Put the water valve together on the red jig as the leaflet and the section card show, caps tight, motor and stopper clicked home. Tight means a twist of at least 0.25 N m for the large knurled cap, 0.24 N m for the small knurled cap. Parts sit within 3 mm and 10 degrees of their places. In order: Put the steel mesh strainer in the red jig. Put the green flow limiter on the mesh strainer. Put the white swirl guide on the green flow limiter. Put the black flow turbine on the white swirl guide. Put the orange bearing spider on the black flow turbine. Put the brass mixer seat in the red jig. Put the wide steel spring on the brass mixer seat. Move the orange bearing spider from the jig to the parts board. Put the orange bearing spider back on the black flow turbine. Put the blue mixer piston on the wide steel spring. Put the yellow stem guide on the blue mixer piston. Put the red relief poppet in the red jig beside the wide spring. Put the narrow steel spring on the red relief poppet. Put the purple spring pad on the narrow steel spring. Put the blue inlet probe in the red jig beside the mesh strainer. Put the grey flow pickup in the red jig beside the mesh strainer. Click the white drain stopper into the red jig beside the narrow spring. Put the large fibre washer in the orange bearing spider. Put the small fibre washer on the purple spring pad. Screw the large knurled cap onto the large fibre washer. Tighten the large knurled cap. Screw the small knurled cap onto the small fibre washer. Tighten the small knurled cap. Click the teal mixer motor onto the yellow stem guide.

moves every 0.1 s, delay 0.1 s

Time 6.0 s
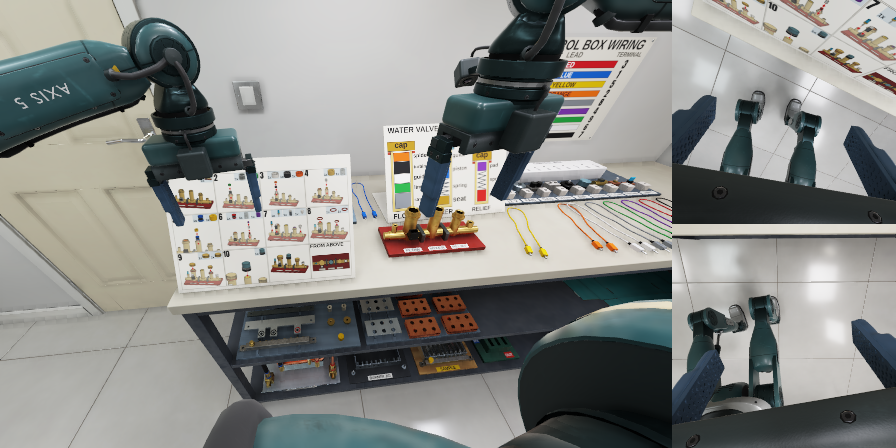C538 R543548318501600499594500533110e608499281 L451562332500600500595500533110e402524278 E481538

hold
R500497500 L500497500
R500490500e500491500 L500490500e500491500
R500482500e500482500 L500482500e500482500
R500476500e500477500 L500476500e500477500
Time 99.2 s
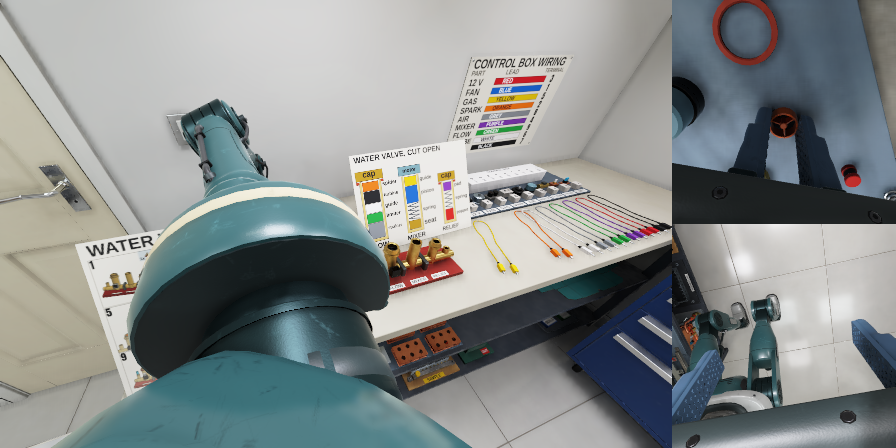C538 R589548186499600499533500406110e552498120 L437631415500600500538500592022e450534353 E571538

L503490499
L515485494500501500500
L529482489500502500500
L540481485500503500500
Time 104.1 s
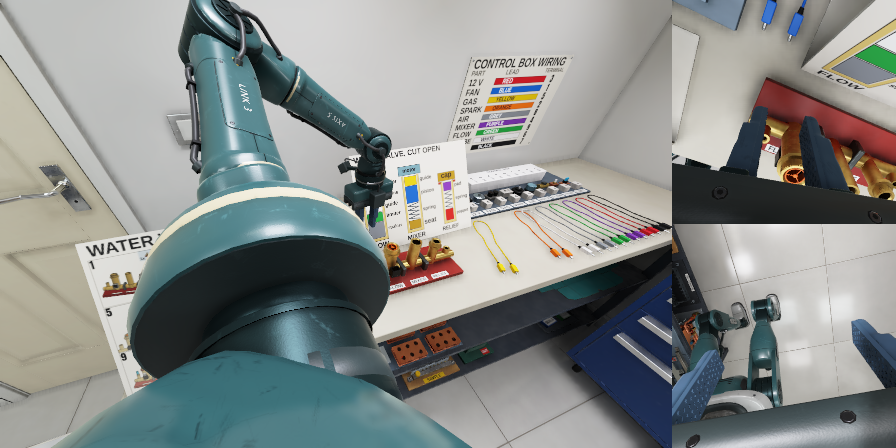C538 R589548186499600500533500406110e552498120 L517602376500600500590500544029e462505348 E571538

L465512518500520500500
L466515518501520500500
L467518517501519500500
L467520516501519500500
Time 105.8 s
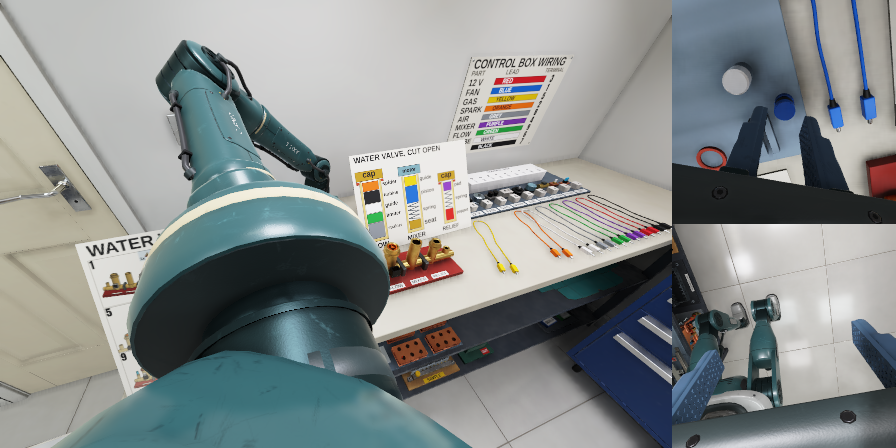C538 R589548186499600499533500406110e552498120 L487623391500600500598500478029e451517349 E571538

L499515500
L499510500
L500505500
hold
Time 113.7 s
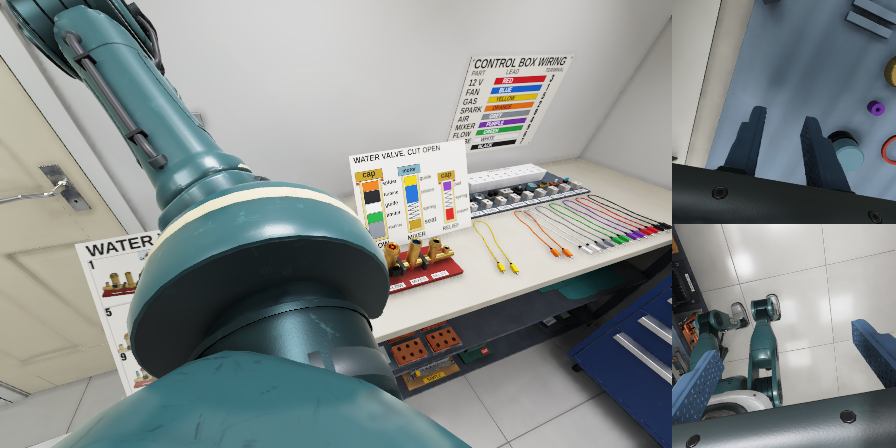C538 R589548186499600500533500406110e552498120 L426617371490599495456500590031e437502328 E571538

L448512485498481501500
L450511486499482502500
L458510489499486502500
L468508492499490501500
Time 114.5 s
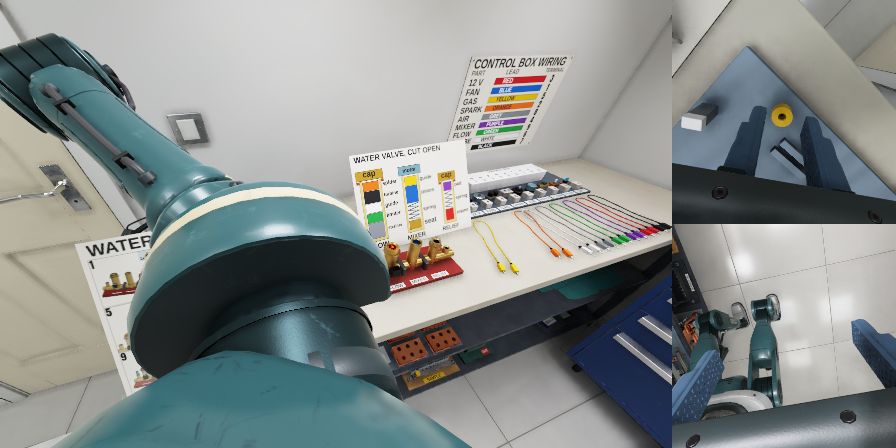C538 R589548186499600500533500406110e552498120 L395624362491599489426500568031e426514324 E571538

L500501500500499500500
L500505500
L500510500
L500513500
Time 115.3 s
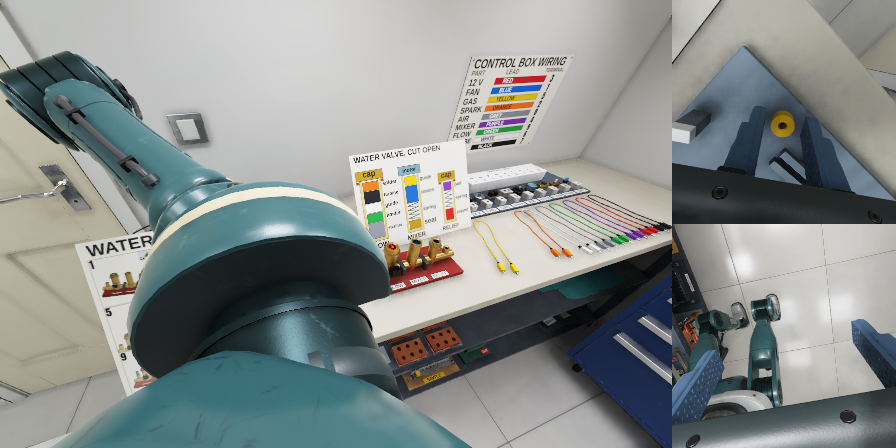C538 R589548186499600499533500406110e552498120 L395629362491599489426500567031e425518326 E571538

hold
L500500500500500500479
hold
hold
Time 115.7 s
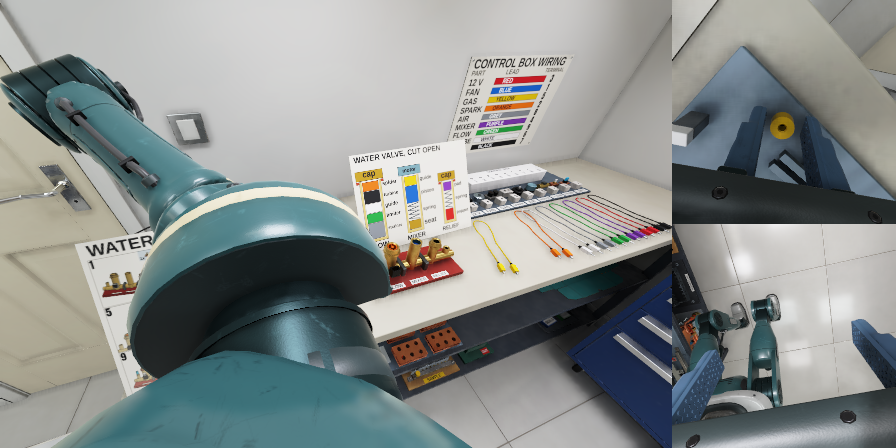C538 R589548186499600499533500406110e552498120 L395630362491599489426500567027e425518326 E571538

hold
hold
hold
L500495500
L502489501
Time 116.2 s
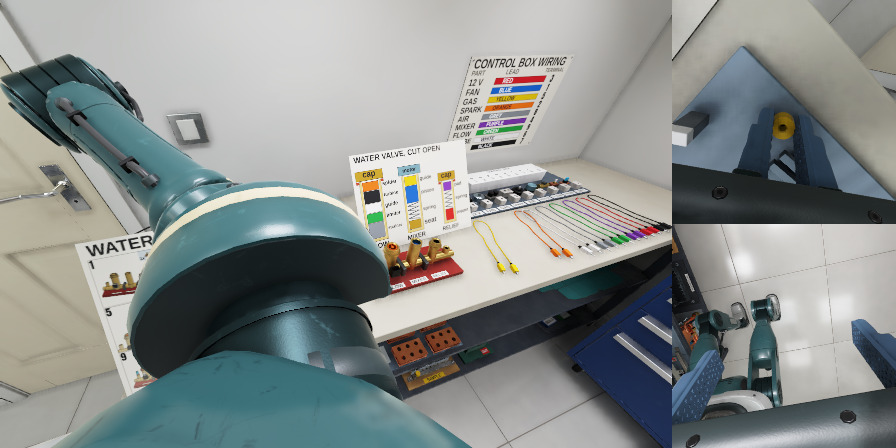C538 R589548186499600499533500406110e552498120 L395630362491599489426500567018e425518326 E571538

L511480505
L523474510
L535475515500501500500
L544480518500503500500
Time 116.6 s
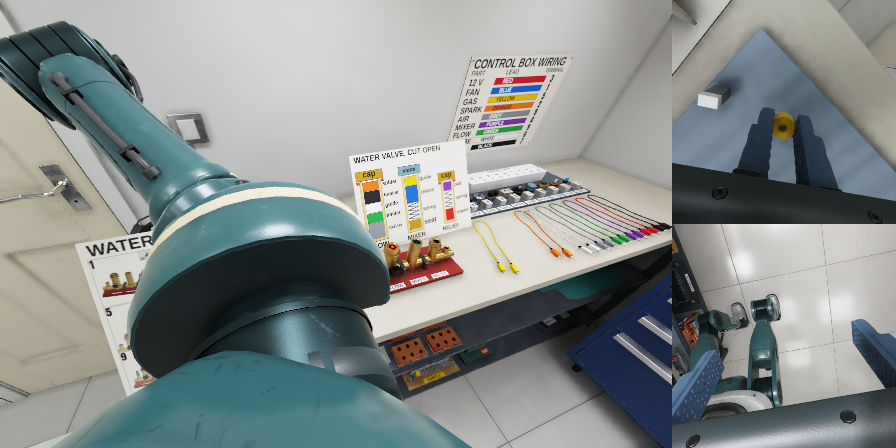C538 R589548186499600499533500406110e552498120 L401621365490599490426500567018e428511326 E571538

L549485518500508500500
L550488517500513500500e519485508
L551490516500516500500
L551490516500517499500
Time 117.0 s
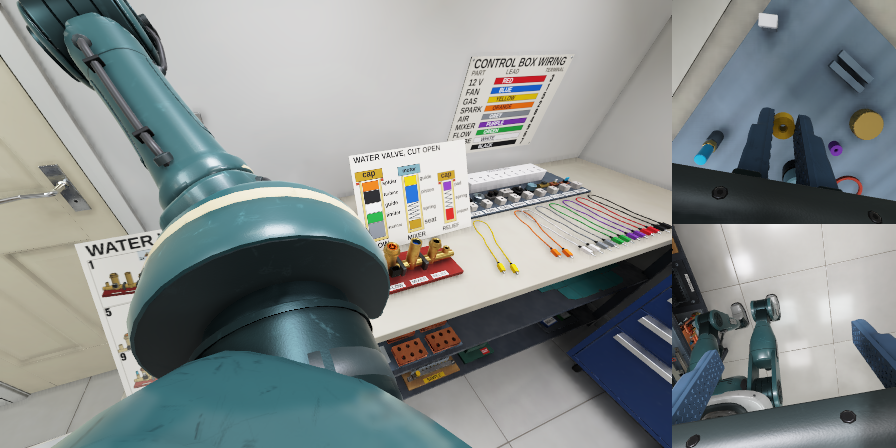C538 R589548186499600499533500406110e552498120 L422615373489599491436499577018e438503330 E571538

L552491514500517499500
L552492513500516500500
L552492511500516500500
L553492509500517500500
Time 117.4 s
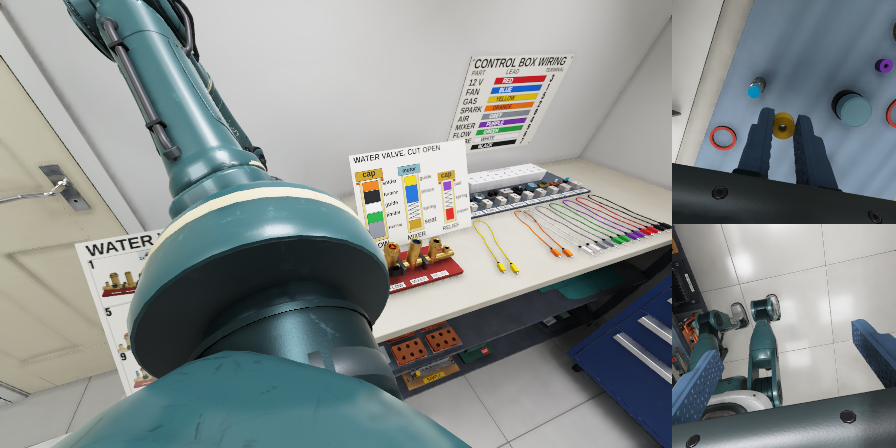C538 R589547186500600499533500406110e552498120 L445611379487599494457500590018e446498334 E571538

L553493507500517499500
L553493506500516499500
L553493504500516500500
L554493502500517500500
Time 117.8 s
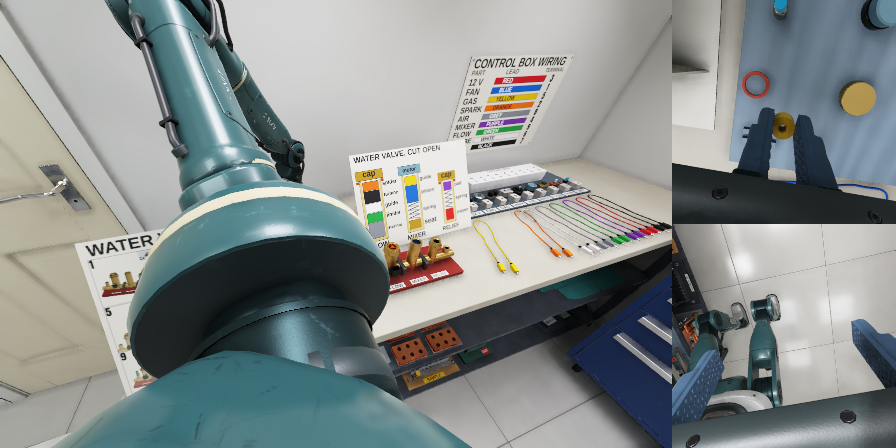C538 R589547186500600499533500406110e552498120 L468608382486599497480500598018e454496338 E571538

L554493500500517500500
L553493498500517500500
L553493496500516499500
L554493494500516499500
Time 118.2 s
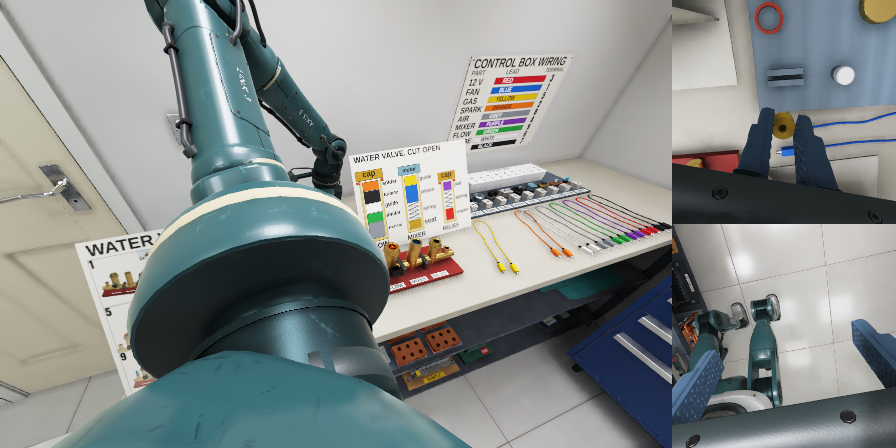C538 R589547186499600499533500406110e552498120 L491605381485599501505500600018e461497342 E571538

L554493492500517500500
L553494490500517500500
L553494488500517499500
L553495487500517499500
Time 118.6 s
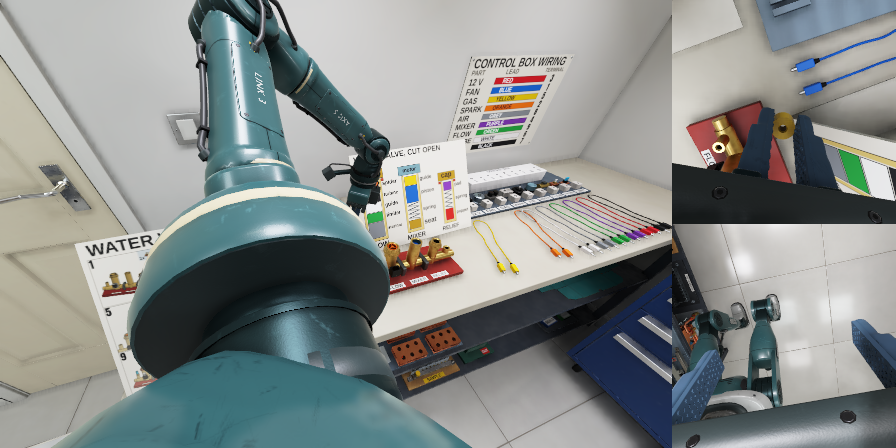C538 R589547186499600499533500406110e552498120 L514602378486599504529500596018e469500347 E571538

L552496485500516500500
L552497484500515500500
L551499485500512499500
L547500487500508499500
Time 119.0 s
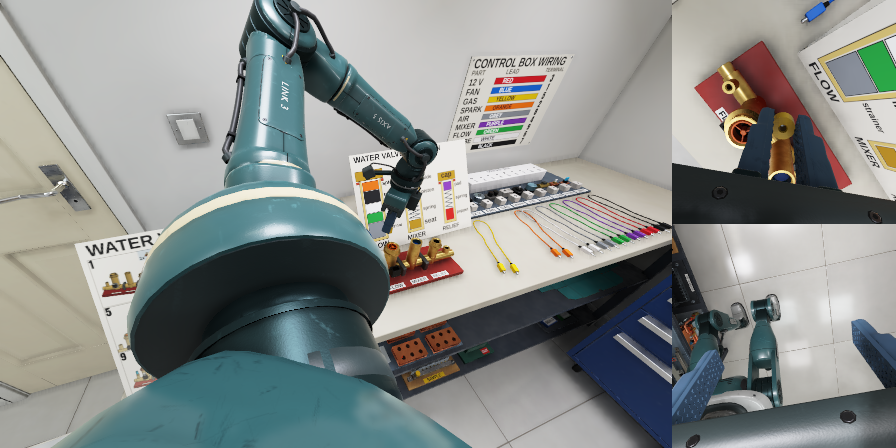C538 R589547186500600499533500406110e552498120 L536601371487599507549500587018e480504352 E571538

L539502489
L530504492
L517503497
hold
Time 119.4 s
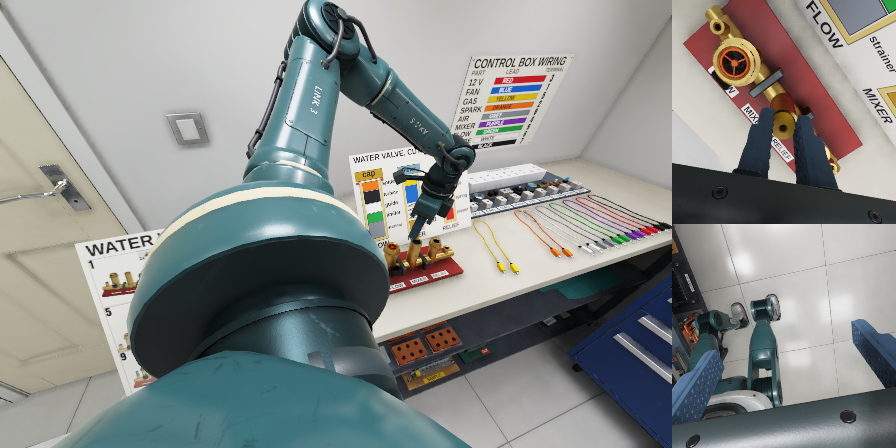C538 R588548186499600499533500406110e552498121 L551602367488599508554500584018e495506352 E571538

L500500500
hold
hold
L500504500
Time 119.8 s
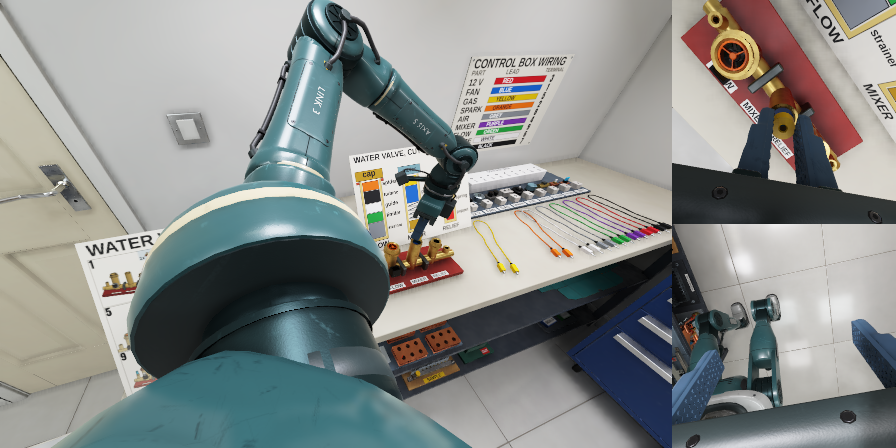C538 R589547186499600499533500406110e552498120 L552602367488599508553500585018e496506352 E571538

L500508500
L500510500
L500510500
hold
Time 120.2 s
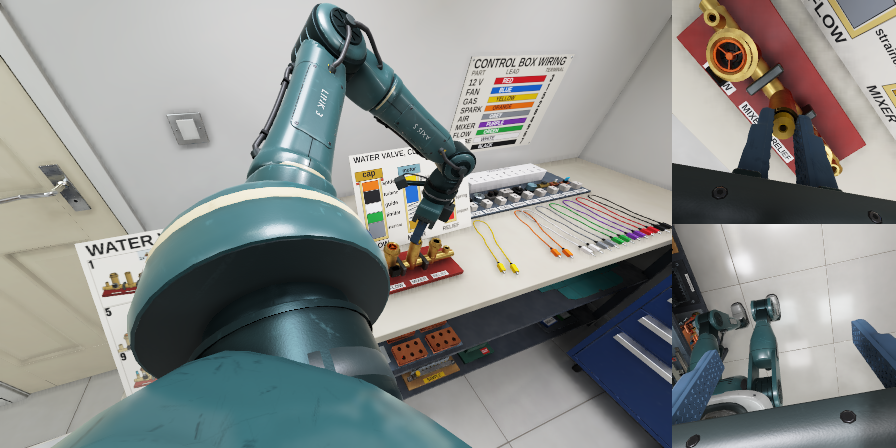C538 R589547186499600499533500406110e552498120 L551605367488599508553500585018e497507353 E571538

L500502500
hold
hold
L500500500500501500510
hold
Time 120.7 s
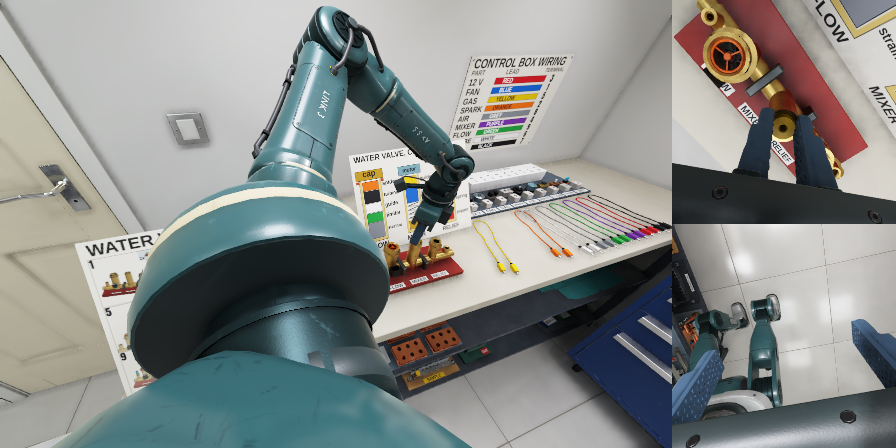C538 R589548186499600499533500406110e552498120 L551607367488599508554500584019e498508353 E571538

hold
hold
L500497500
L500491500
L490489504
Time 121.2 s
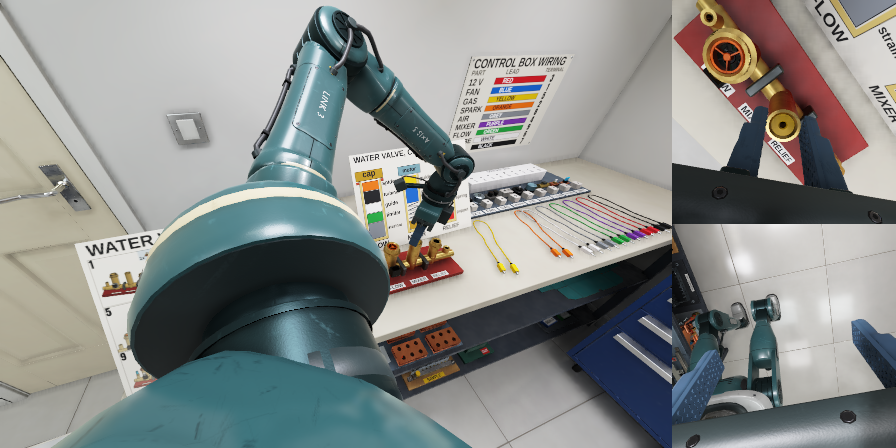C538 R589547186499600499533500406110e552498120 L551606367488599508554500584028e498507353 E571538

L474492510e472496501
L459496516e460499502
L451498519e454500500
L449499519500499500497e455500497
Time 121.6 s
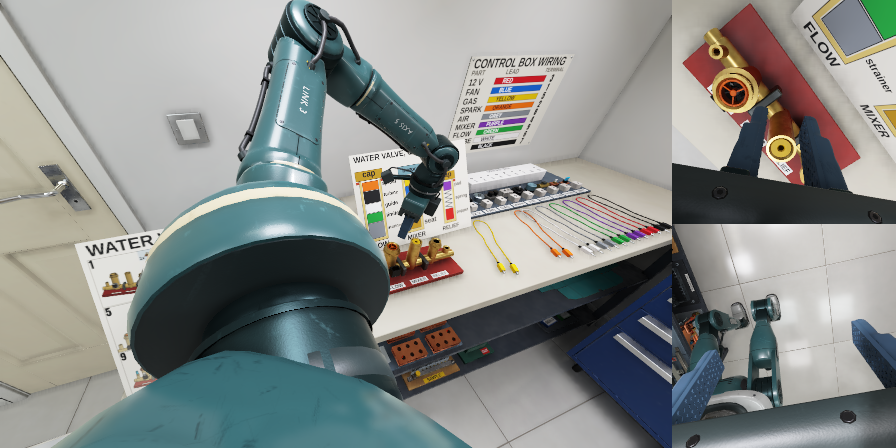C538 R589548186499600499533500406110e552498120 L542603371488599508554500584028e487506353 E571538

L448500519e460496492
L448501520500503500500e466492488
L448501522500509500500
L449500523500514501500
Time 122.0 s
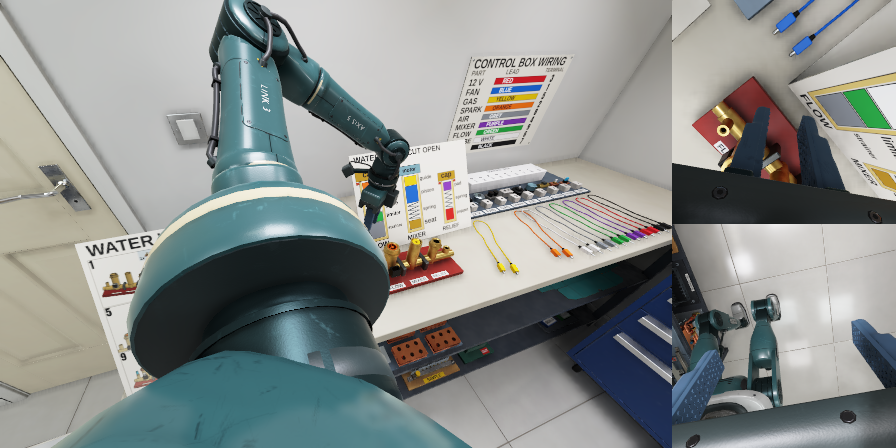C538 R589548186499600500533500406110e552498120 L520603379489599508555500583025e469505350 E571538

L449501524500516501500
L451502527500517500500
L453505530500517500500
L457509533501517500500
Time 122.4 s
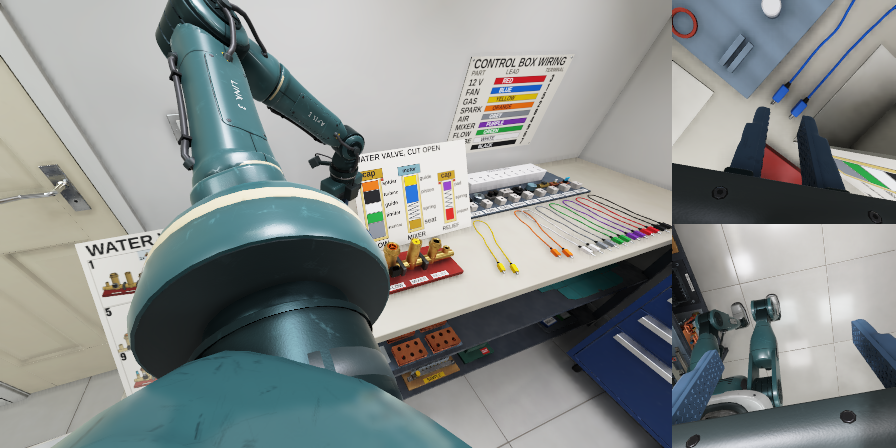C538 R589548186499600500533500406110e552498120 L498603389491599510572500569025e457503345 E571538

L462514537501518500500
L466517539500518500500
L466520540501518500500
L466521539501516500500
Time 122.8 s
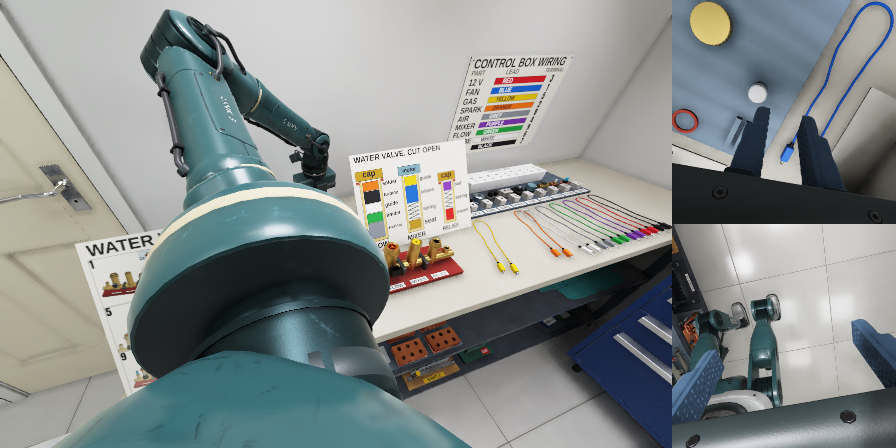C538 R589548186499600500533500406110e552498120 L481608405494599512588500548025e451511346 E571538

L465521538501512500500
L464521536501508500500
L464520534
L468517528
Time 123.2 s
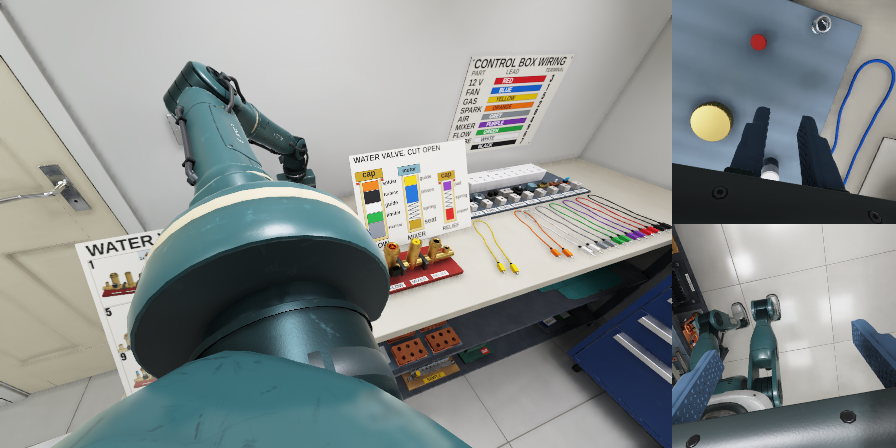C538 R589548186499600500533500406110e552498120 L466617420496599513595500531025e450524351 E571538

L473513522
L482508514
L492504507
hold
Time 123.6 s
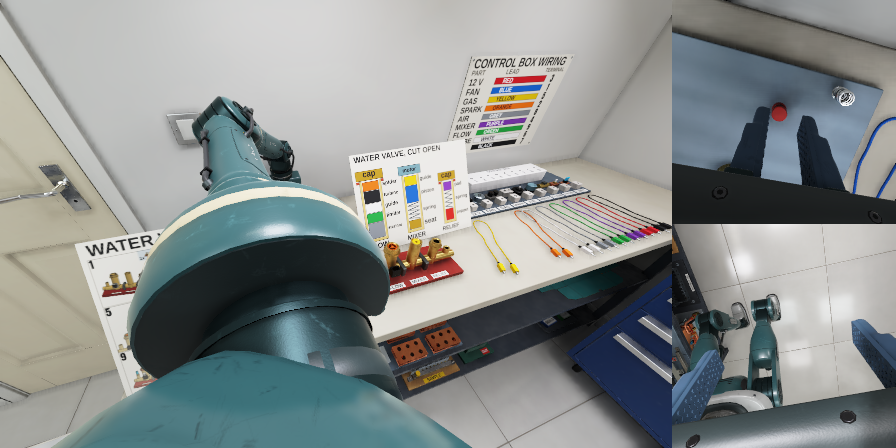C538 R589547186499600500533500406110e552498120 L454623430496599513595500531025e454534355 E571538

hold
hold
L500505498
L500511497
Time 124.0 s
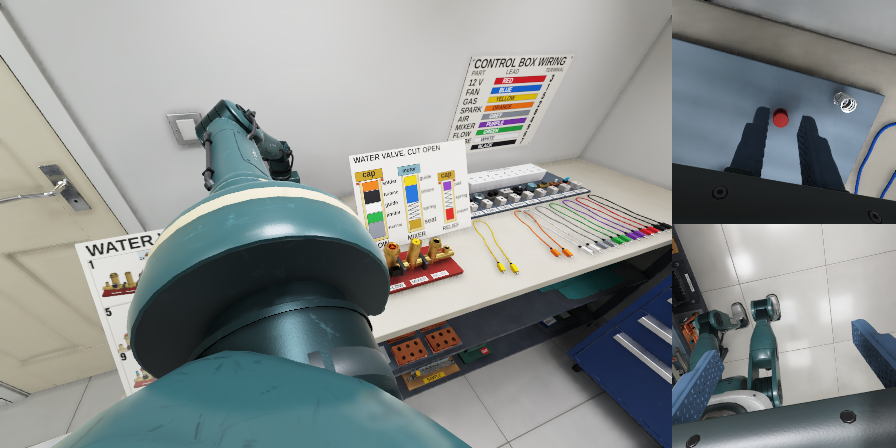C538 R589548186499600499533500406110e552498120 L454623430496599513595500531025e454535355 E571538

L501514498
L500512499
L500509500
L500505500
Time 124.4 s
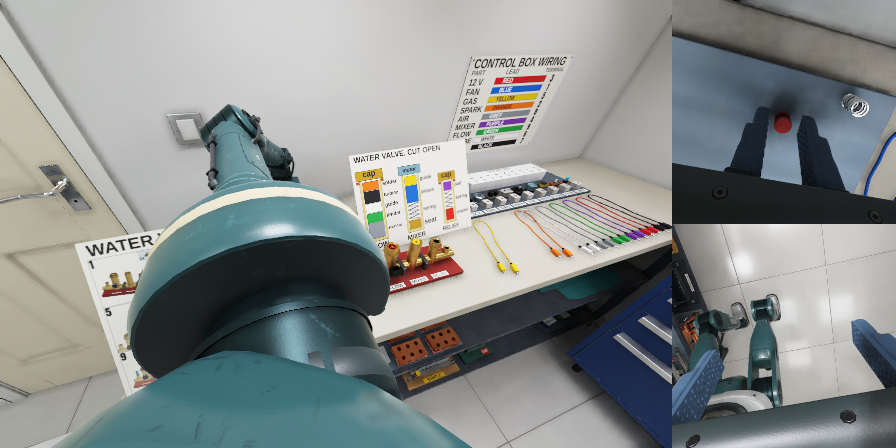C538 R589548186499600499533500406110e552498120 L454629429496599513595500531025e455537356 E571538

hold
hold
L500500500500500500482
hold
hold
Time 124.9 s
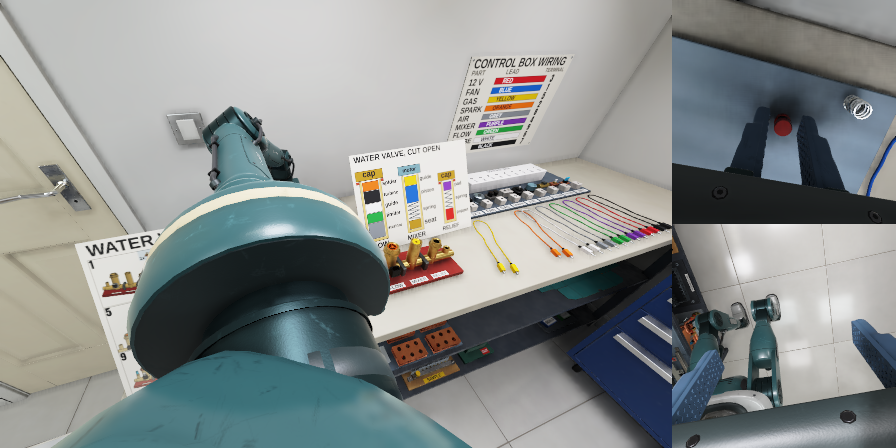C538 R589548186499600499533500406110e552498120 L454629429496599513595500531021e456538356 E571538

hold
hold
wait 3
L500495500
L501490497
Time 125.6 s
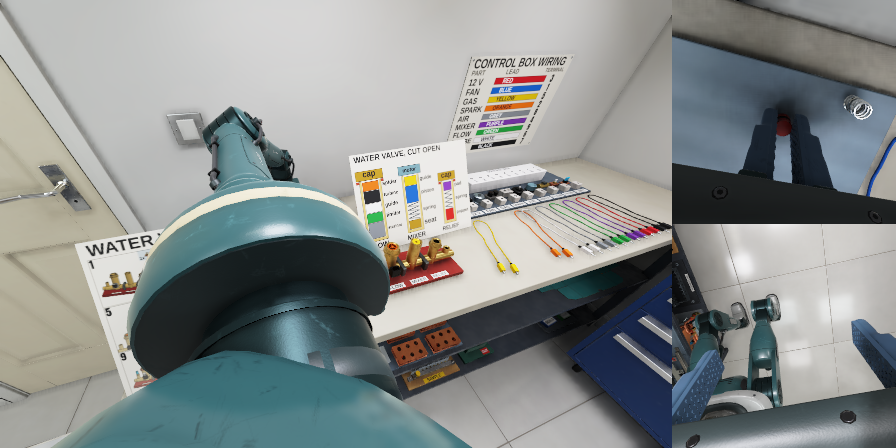C538 R589548186499600499533500406110e552498120 L454629429496599513595500531013e456538356 E571538

L510486485
L522484472
L530481464
L534480461499500500500
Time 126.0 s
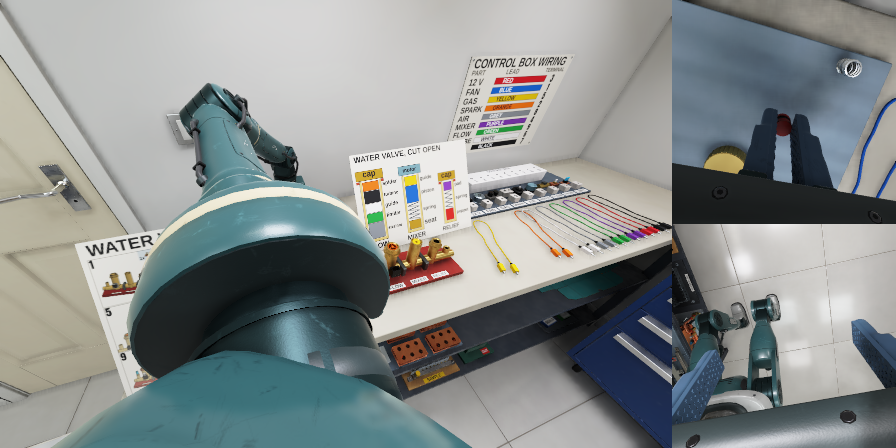C538 R589548186499600499533500406110e552498120 L460623422496599514595500531013e452529353 E571538

L537481461
L539482461499499500500
L540482463499498500500
L542482465499497500500
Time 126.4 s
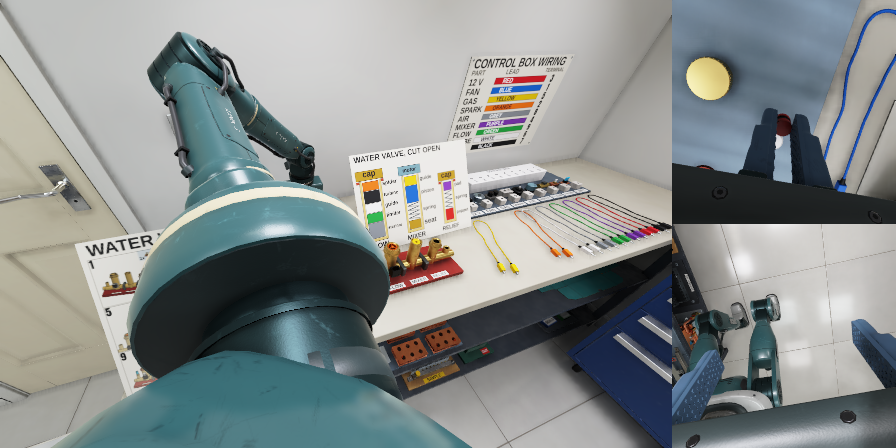C538 R589548186499600499533500406110e552498120 L476615405495599514595500531013e450514347 E571538

L543483468499497500500
L545484470500497500500
L546485472500497500500
L547486475e511499505
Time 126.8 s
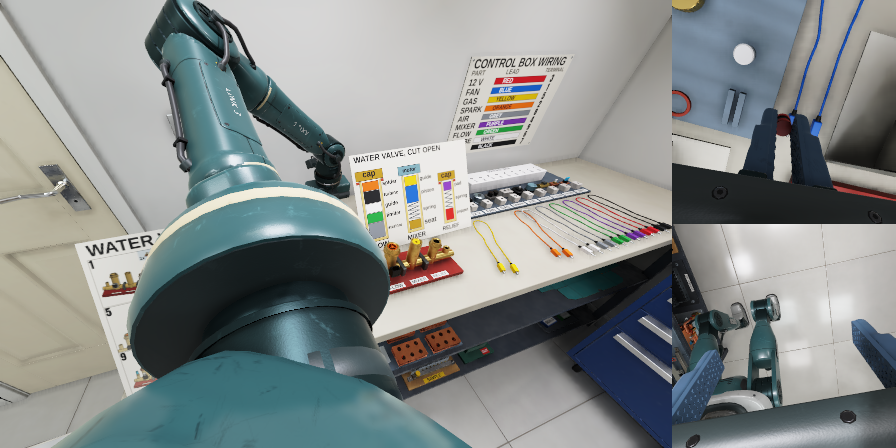C538 R589548186499600499533500406110e552498120 L495608392495599514593500535013e455506345 E571538

L550486478499498500500
L551487481499497500500
L552488484500497500500
L553489486500497500500
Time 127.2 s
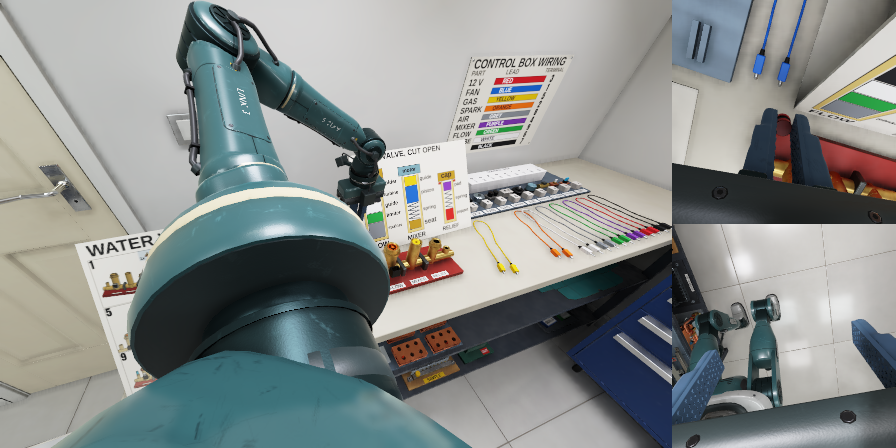C538 R589548186499600499533500406110e552498120 L516602383494599513592501539013e461507348 E571538

L553489488e528518517
L553490490500498499500e535513514
L554490491500498499500e544501508
L556490491500497499500
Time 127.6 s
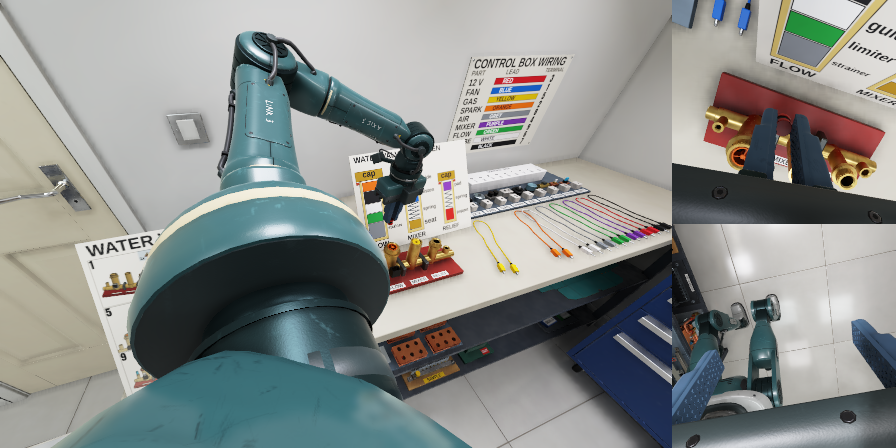C538 R589548186500600499533500406110e552498120 L539598378493599512590501543013e473513355 E571538

L555491490500498499500
L552492490500498499500
L543493491
L534494492
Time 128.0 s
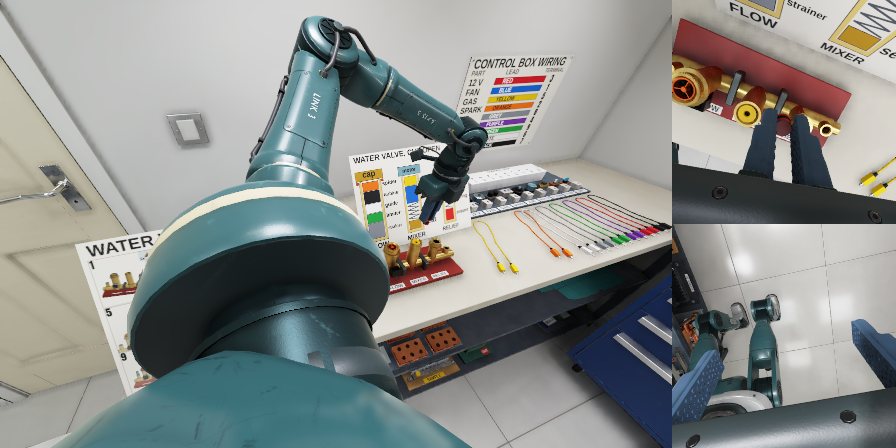C538 R588548186500600499533500406110e552498120 L560595374492599512588501547013e495510354 E571538

L519496495
L507498498
hold
hold
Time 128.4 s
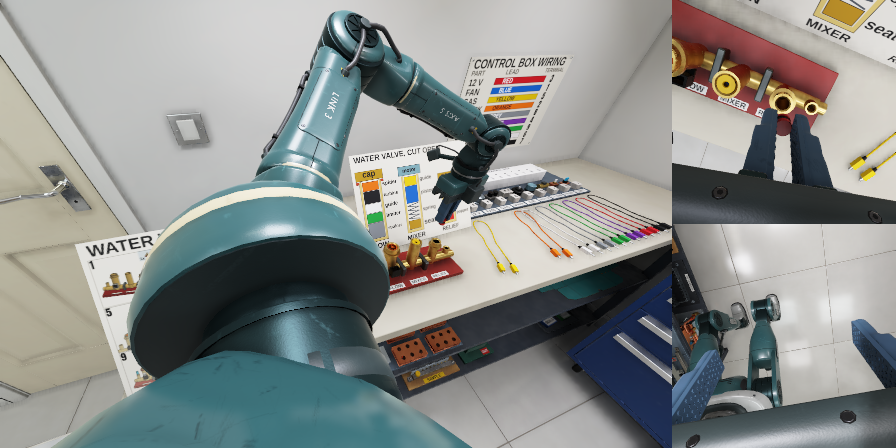C538 R589548186499600499533500406110e552498120 L567594372493599512588500547013e503509352 E571538

L501513500
L502526500
L501529500500501500500
L500523500
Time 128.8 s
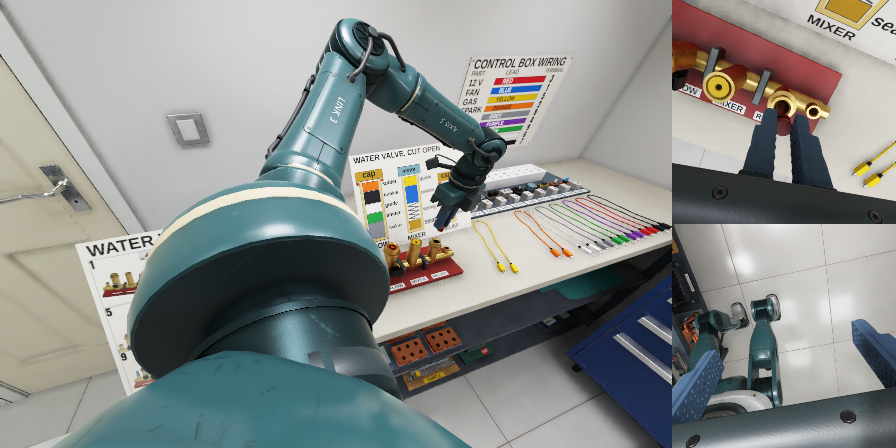C538 R589548186499600499533500406110e552498120 L568601372493599512589500546013e505510352 E571538

L499514499
hold
hold
hold
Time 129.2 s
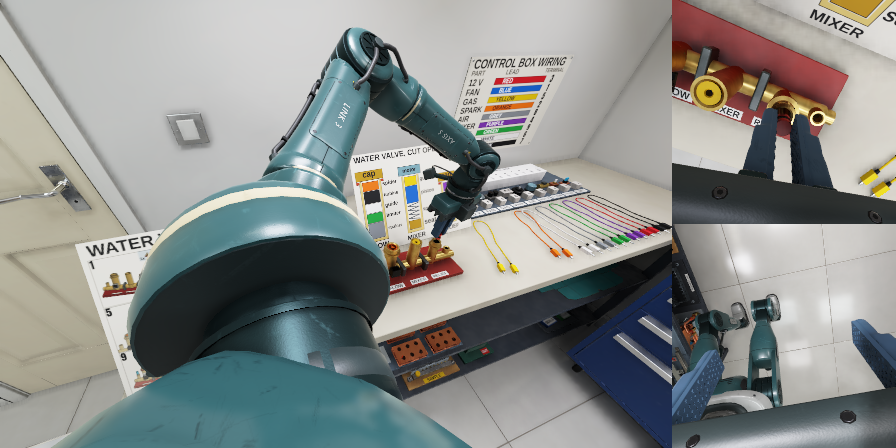C538 R589548186499600499533500406110e552498120 L568606372494599512589500546013e507513353 E571538

L500504501
L500508501
L500509501
L500508501
L500507500
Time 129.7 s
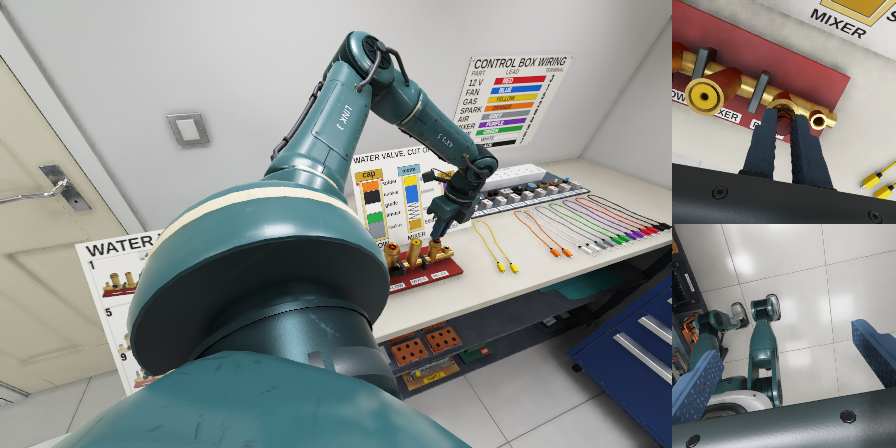C538 R589548186499600499533500406110e552498120 L568608373494599512589500546013e508514353 E571538

L500506500
L500505500
hold
hold
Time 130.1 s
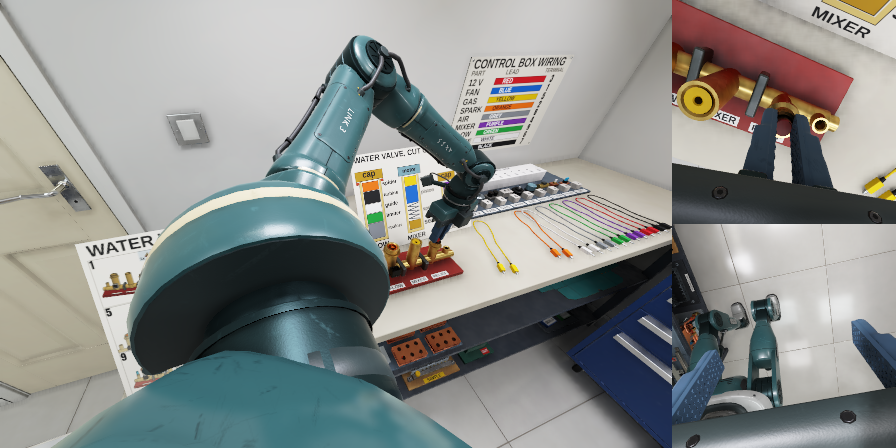C538 R589548186499600499533500406110e552498120 L568611373494599512589500546013e509515353 E571538

hold
L500500500500500500510
hold
hold
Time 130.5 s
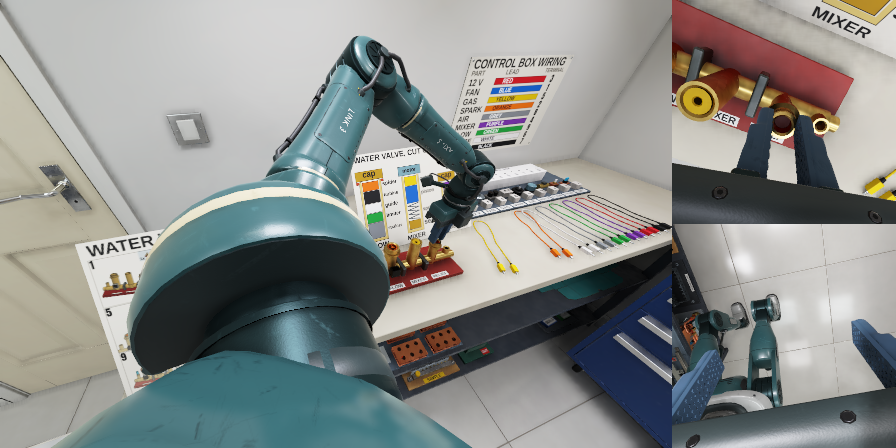C538 R589548186499600499533500406110e552498120 L568611373494599512589500546023e509515353 E571538

hold
L500497500
L500491500
L491488505
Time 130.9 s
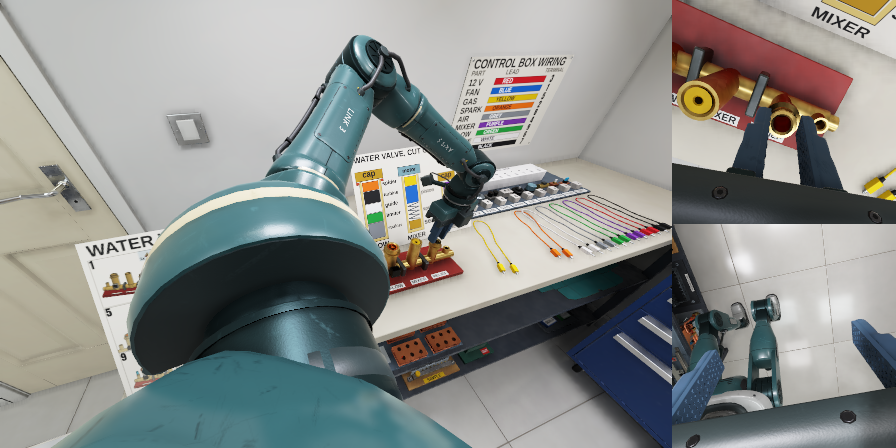C538 R589548186499600499533500406110e552498120 L568610373494599512589500546023e509515353 E571538

L475489515
L461491522
L453491525
L449490523
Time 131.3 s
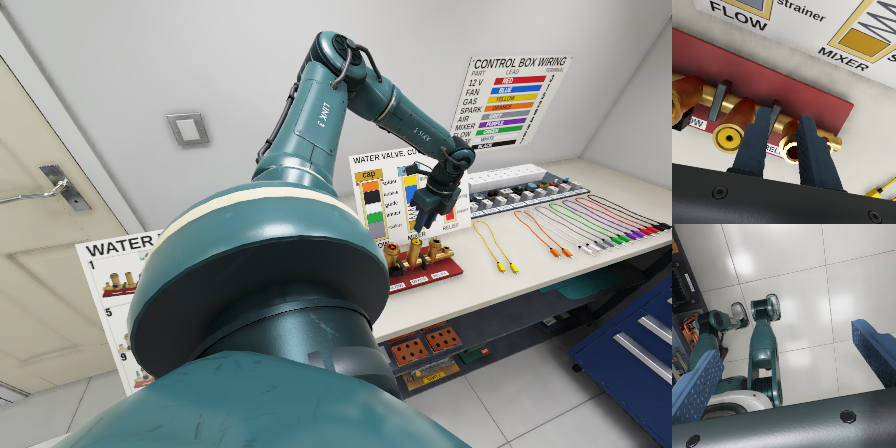C538 R589548186499600499533500406110e552498120 L556605379494599512589500546023e498514356 E571538

L449490520
L450491516e453500496
L449492513e464484488
L447492510e467476482
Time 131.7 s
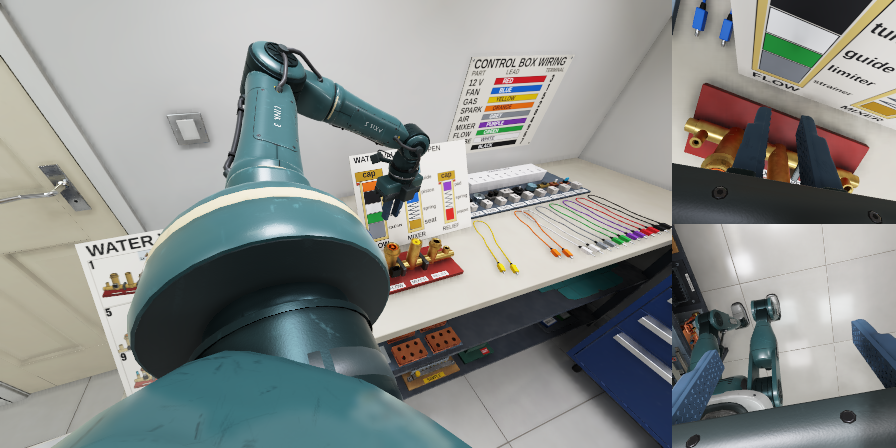C538 R589548186499600499533500406110e552498120 L534601387494599512589500545023e476516357 E571538

L445492507e468475479
L443494505e470476477
L442497506500499500500e473479477
L443503509
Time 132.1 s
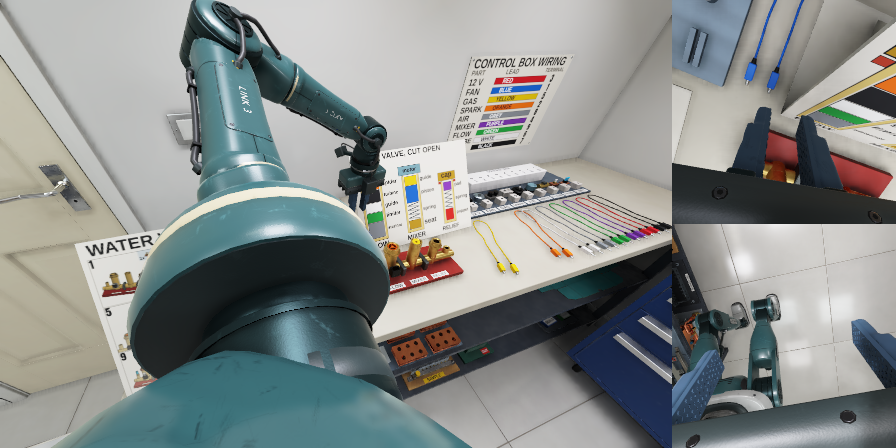C538 R589547186499600499533500406110e552498120 L511598390494599512589500545023e462506349 E571538

L448509518501500501500
L454514528502501502500
L461517538504503503500e499509506
L465518544507504503500
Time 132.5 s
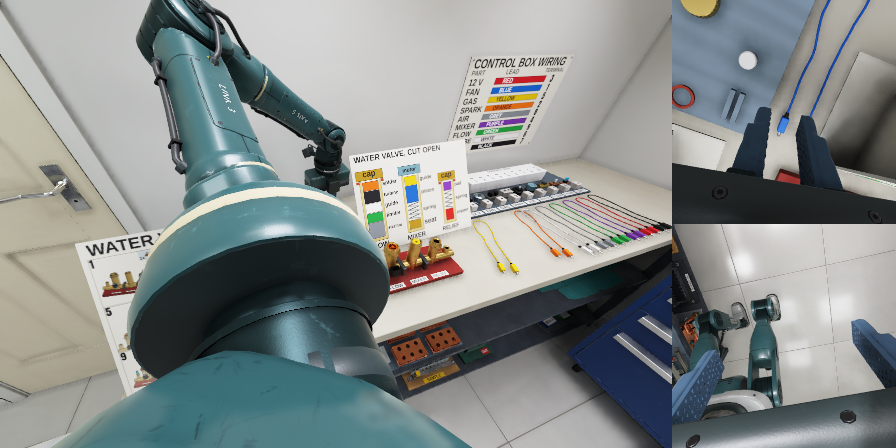C538 R589547186499600500533500406110e552498120 L490603399493599514590500544023e454504344 E571538

L469518547508505503500
L471518549508505503500
L473518551508505503500
L475518551508505503500
